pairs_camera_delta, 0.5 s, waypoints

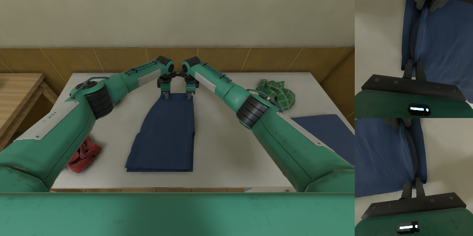R 68 -127 897, 0 57 82, 0 -82 57, 11. L -60 -128 896, 0 58 82, 0 82 -58, 10. Base. Head 0 54. Camera 1476, 0 -58 -82

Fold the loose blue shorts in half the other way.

R: position x=+1 y=+4 z=+0 rotation rx=-0.4 ry=-0.1 rz=+0.0 grip=-4 | L: position x=+0 y=+4 z=+1 rotation rx=-0.2 ry=-0.3 rz=+0.3 grip=-5 | base forward=+0 left=+0 turn_left=+0.0 | head pan=-0.1 tilt=+0.0
